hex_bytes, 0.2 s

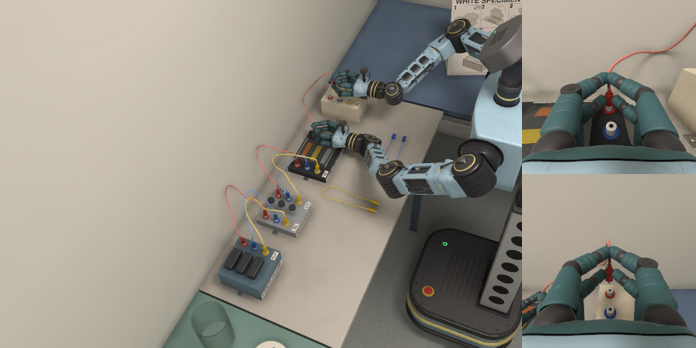R 84 1435 1584, -89 2 47, 47 0 89, 0, tips 19 -3 130, 19 5 132, -19 11 130, -19 -10 130. L -2 1550 1458, -86 0 52, 52 0 86, 0, tips 19 3 131, 19 -6 132, -19 -10 130, -19 11 131. Base. Camera 1615, -10 77 63, 99 13 0

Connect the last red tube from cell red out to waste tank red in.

800800800800800800FFF800800800800800800800800800800800800800800800800800800FFF800800800800800800800800800800800800800800800
